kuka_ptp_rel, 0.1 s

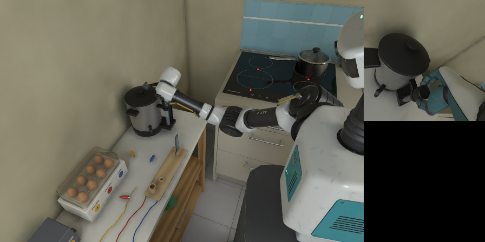R joints 35 28 74 -3 -86 47, 543 -525 218, 0 1 -100, 52 -85 -1, 29, tips 15 25 124, 24 69 126, 6 69 125, -10 41 57, -21 41 52. Torso joints 437. Base. Camera 218 337 945, 20 -70 -69, -97 -22 -6

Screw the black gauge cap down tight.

PTP_REL {A1 3.75, A2 -1.79, A3 -6.42, A4 -4.76, A5 -2.43, A6 8.34}
GRIP(13.9)
SET_ring({ring_x 0.8, ring_y 1.3, ring_z -0.5})
